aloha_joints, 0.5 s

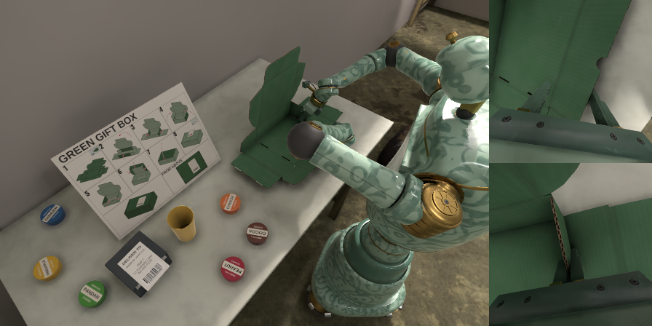R joints 82 51 -96 107 -146 78 52, 516 -241 920, 37 1 -93, -16 -99 -7, 3. L joints 111 4 -124 118 -137 65 13, 384 -29 949, 36 -18 -92, -92 7 -37, 71. Torso joints 363. Base. Camera 244 724 1835, 32 -53 -79, -86 -50 -1
[1.933, 0.066, -2.157, 2.058, -2.399, 1.133, 0.224, 0.65, 1.425, 0.885, -1.671, 1.865, -2.541, 1.360, 0.914, 0.03, 0.363, 0.000, 0.000, 0.000]

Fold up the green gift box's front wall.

[1.972, 0.092, -2.123, 1.926, -2.228, 1.069, 0.042, 0.64, 1.432, 0.834, -1.715, 1.836, -2.586, 1.410, 0.904, 0.00, 0.365, 0.000, 0.000, 0.000]
